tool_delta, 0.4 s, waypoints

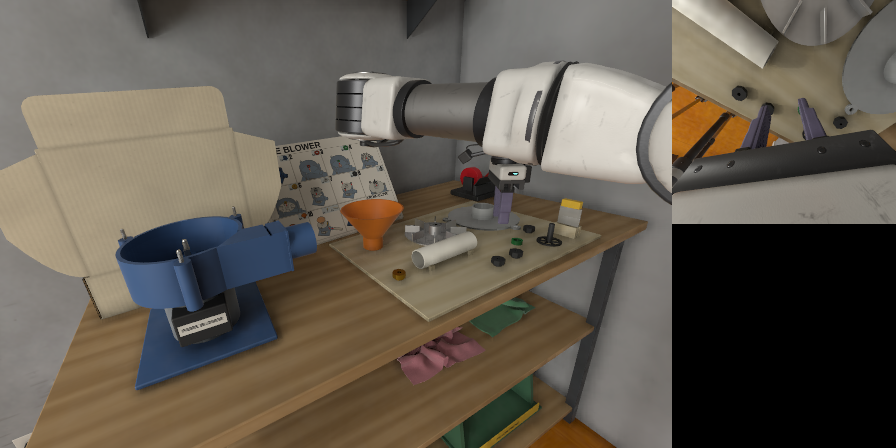R 356 268 663, -1 100 -1, 25 1 97, 39. Base. Camera 362, -3 36 93, 100 9 0

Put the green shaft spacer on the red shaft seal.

R451532541499500499500 B500500500
